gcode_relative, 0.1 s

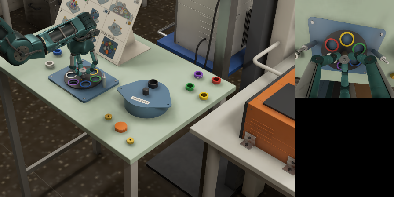R 520 105 931, 0 0 -100, -21 -98 0, 22, tips 0 -21 152, 16 9 151, -16 9 152. Base. Camera -206 -1254 1979, 48 63 -61, 80 -60 1

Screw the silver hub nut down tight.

G91 G1 X0.0 Y0.0 Z0.0 A0.0 B0.0 C0.0 S6.5
